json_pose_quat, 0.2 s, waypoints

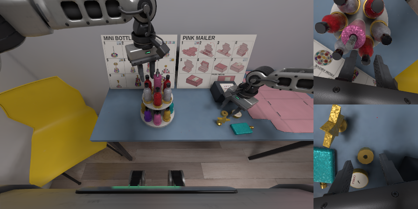R 419 -367 44, 0 0 -100, 89 45 0, 50. L 454 37 226, 0 0 -100, -46 89 0, 32. Base. Head 0 53. Camera 114 0 489, 61 0 -80, 0 -100 0
{"right": {"position": [0.419, -0.367, 0.044], "rotation": [0.002, -0.522, -0.853, 0.000], "gripper": 0.050}, "left": {"position": [0.454, 0.037, 0.226], "rotation": [0.000, -0.235, 0.972, 0.001], "gripper": 0.032}, "base": [0.000, 0.000, 0.000], "head": [-0.002, 0.919]}

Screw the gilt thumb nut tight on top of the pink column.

{"right": {"position": [0.418, -0.367, 0.044]}, "left": {"position": [0.454, 0.037, 0.230], "rotation": [0.001, -0.236, 0.972, 0.001]}}
